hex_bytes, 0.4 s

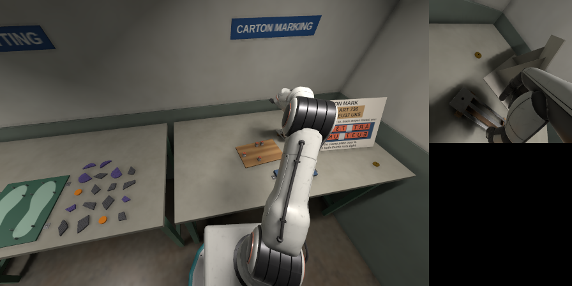R 485 655 679, 8 98 -16, 94 -2 33, 46, tips 21 20 176, 22 113 178, 9 62 105, -14 57 94, -30 56 85. Base. Camera 729, 0 74 67, 100 0 0

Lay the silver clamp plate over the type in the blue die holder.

83F7E49947F680D7E4A89800800800800800800800800800800800800800800800800800800
